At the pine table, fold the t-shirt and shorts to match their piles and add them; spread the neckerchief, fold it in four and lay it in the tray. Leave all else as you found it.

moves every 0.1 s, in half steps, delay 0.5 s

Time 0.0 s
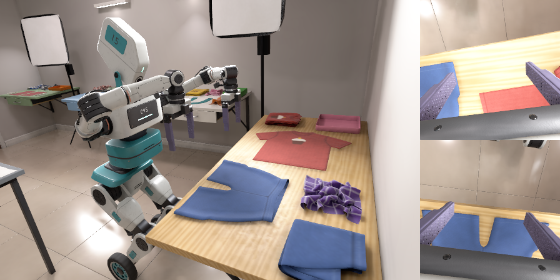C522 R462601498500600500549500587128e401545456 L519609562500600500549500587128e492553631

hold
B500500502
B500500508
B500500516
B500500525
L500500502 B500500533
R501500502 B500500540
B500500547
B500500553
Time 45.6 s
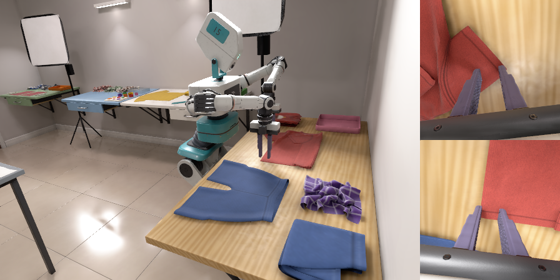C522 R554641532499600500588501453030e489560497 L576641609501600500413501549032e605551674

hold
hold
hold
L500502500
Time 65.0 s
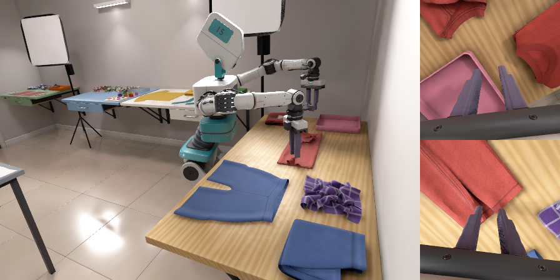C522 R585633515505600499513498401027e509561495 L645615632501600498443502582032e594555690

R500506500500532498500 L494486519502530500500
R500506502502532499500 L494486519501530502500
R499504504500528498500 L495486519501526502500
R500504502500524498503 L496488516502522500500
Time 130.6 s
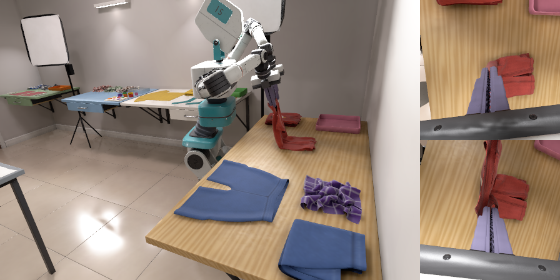C522 R570588565529592526592480466002e502541493 L583589601523597506592481466003e562494666

hold
hold
hold
hold
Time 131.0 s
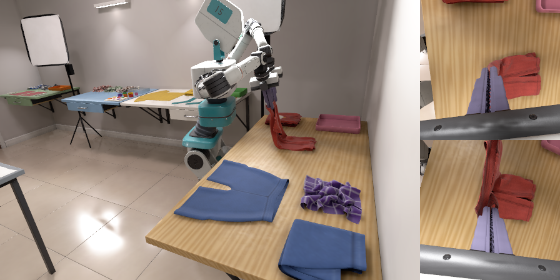C522 R569590566527593526592482466002e502542493 L582590602521598507592483466003e563494666

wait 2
R491502502500500502500 L493502503501500502500
R483506504499502506500 L485504505503502505500
R478510507500504510500 L478510507502502509500
R477514509499502512500 L477516509504502509500
R495516503 L500516502503502507500
R518514494499500504500 L520514492
R529514488 L531512489
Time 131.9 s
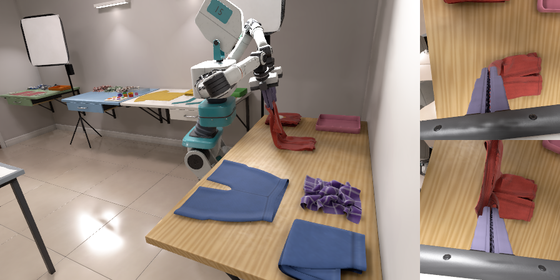C522 R567590566526593525592484465002e502541493 L580591602519598508592485465003e563495666

R532512487 L531512489
R532512487500502498500 L531512489
R531512489 L531512489
R531512489500500498500 L531514489498500500500
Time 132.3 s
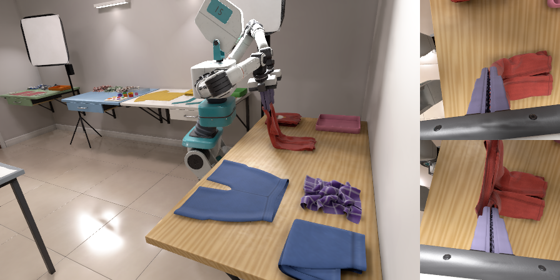C522 R566593567521595525593489464002e505541493 L580594602515599509593490463003e566497665

R531514489e510498502 L531514489
R531514489502500500500 L529514488
R531514491502500499500 L529516488498500500500
R529518490 L529516488
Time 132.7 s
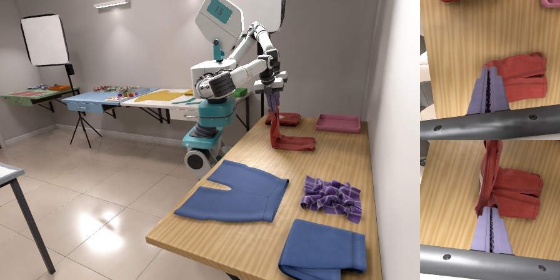C522 R573596564521595525593489464002e508543494 L587597600514599509593490464003e569500662

R529518490 L529516488
R527518490502500500500 L527520488500500502500
R527520490 L525522489
R527522492501500502500 L525522489500500502500
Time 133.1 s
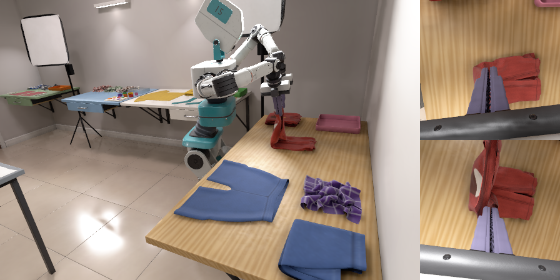C522 R580599562521594526593489464002e510543494 L594600597514599508593490464003e573504660

R524522493 L525522489
R524524493 L525524491498500501500
R525524491502500500500 L523524491497500503500
R523524491501500502500 L523524491
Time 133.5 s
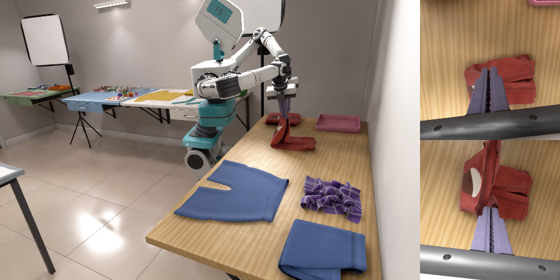C522 R586603560521594527593490464002e513544495 L599604595513599508593490464003e575508658

R522524493501500502500 L523524489500502502500
R522524493501500502500 L521524488500502502500
R524524493501500502500 L521526490499500504500
R524524493 L523526491
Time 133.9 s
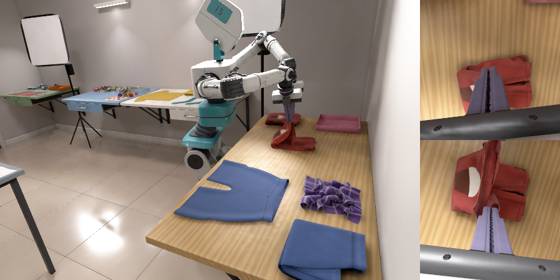C522 R592609558520594528593491464002e517547496 L605610592511599507593492464003e579514655

R522524493502500500500 L523524491500500502500
R522526493501502502500 L521524490499500504500e519542496
R522526493501500502500 L521526488497500503500e522546495
R524526495501500502500 L523526491497500503500
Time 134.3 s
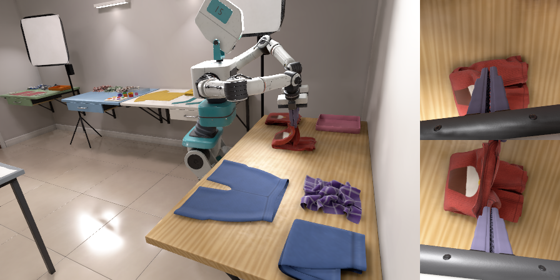C522 R597614556517594529593494464002e521549497 L610615590508599506593494463003e582521652

R522526495503500503500 L521524490499500504500
R522526495 L519526488499500504500e510546490
R522526493501500502500 L519528488e510548490
R522526495 L521528490500500502500e505544489
